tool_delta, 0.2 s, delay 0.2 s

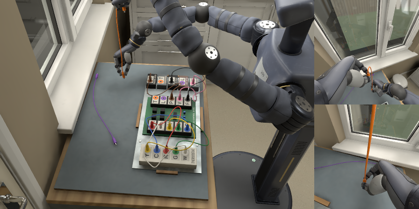R -154 873 1064, 3 85 -52, -99 9 9, 1, tips 15 34 124, 16 55 125, 6 45 63, -10 41 57, -22 41 52. L -119 519 1032, 4 86 51, 100 0 -9, 0, tips 14 -40 125, 15 -61 127, 7 -45 63, -10 -43 56, -22 -42 51. Base. Camera 977, 0 71 70, 100 -1 0

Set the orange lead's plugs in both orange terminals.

R508498474500500500499t503520492i504480491m500500500r500500500l500501499 L500500500t501487496i503514496m500500501r500500500l500500500 B500500500
